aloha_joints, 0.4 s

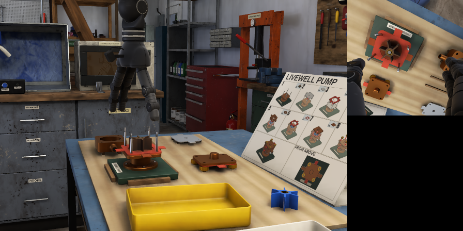R joints 116 15 -105 122 -70 17 97, 569 65 174, 1 1 -100, -17 99 0, 152, tips 0 -92 177, 15 90 178, -15 91 178. Torso joints 656. Base. Camera 152 -927 331, 47 87 -16, 88 -47 1
[2.032, 0.267, -1.834, 2.126, -1.219, 0.291, 1.686, 1.00, 0.000, -0.092, 0.177, 0.015, 0.090, 0.178, -0.015, 0.091, 0.178, 0.656, 0.000, 0.000, 0.000]

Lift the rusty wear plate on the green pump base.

[1.979, 0.331, -1.869, 2.173, -1.229, 0.222, 2.004, 1.00, 0.000, -0.092, 0.177, 0.015, 0.090, 0.178, -0.015, 0.090, 0.178, 0.656, 0.000, 0.000, 0.001]
